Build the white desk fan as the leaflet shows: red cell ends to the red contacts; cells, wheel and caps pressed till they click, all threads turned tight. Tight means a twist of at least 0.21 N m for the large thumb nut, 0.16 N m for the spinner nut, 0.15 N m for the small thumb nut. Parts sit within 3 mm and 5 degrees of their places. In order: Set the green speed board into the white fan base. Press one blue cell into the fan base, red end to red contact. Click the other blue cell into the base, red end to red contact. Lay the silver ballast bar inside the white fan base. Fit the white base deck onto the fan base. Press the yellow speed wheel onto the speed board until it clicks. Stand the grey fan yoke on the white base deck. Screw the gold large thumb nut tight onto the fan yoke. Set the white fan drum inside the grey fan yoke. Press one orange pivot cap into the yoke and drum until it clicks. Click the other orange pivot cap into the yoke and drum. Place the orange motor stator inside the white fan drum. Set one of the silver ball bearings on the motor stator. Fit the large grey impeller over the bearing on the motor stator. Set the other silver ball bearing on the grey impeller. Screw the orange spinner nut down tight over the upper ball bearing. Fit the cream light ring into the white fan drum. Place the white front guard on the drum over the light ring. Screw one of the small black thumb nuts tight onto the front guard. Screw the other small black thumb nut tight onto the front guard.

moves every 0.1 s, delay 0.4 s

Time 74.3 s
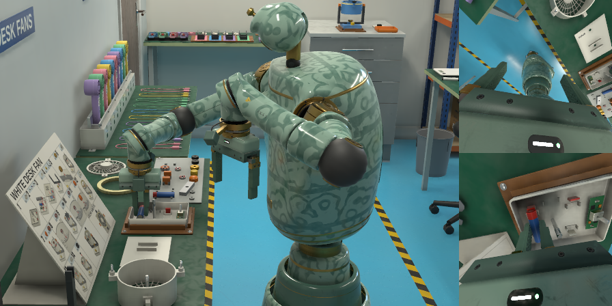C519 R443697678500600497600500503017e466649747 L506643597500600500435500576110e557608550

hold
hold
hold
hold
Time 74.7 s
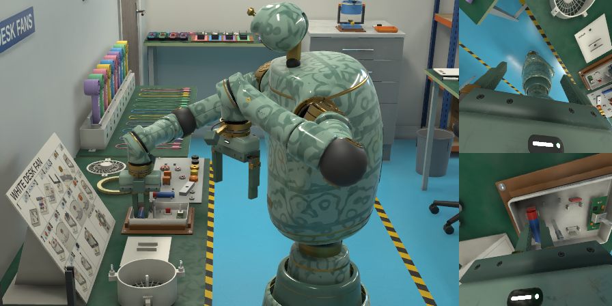C519 R443699678500600497600500503017e466650747 L507643597500600500435500576110e557608550

hold
R501505501
R501501501501500500510
R501500501501500500507
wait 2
R500499500
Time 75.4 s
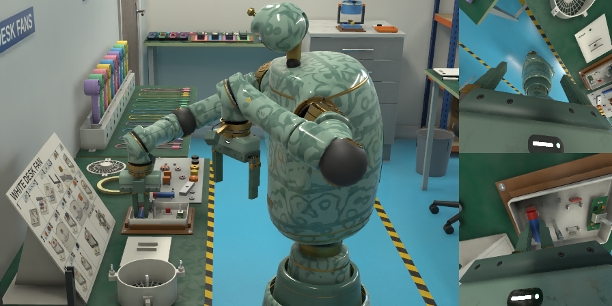C519 R443699678500600497600500503019e466650747 L506643597500600500435500576110e557608550

hold
hold
hold
hold
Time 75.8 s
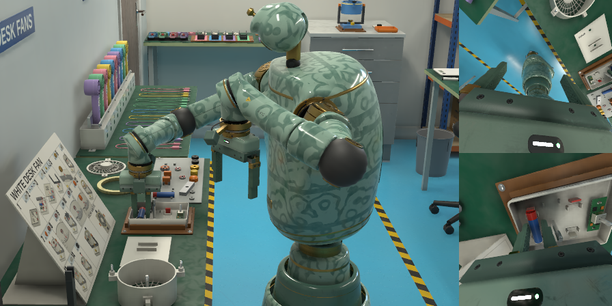C519 R443699678500600498600500503024e466650747 L506643597500600500435500576110e557608550

R500491500
R500482501500499500500
R499476506500494500500
R499475512500489500503
R498481516500485500500
R497491518500482500500e502501514
